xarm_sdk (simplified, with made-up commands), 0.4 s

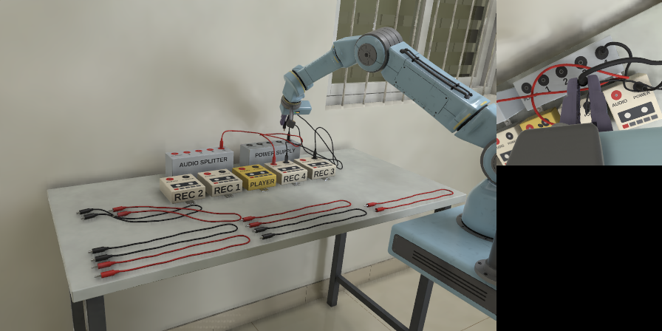R 802 99 170, 53 -14 -84, -26 -97 0, 10. Base. Camera -400 957 519, 81 -48 -33, -50 -87 5
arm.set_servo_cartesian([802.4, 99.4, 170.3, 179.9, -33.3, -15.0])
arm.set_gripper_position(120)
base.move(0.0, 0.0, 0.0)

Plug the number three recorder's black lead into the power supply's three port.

arm.set_servo_cartesian([827.4, 99.8, 137.5, 179.9, -39.5, -12.9])
arm.set_gripper_position(0)
base.move(0.1, 0.2, 0.0)
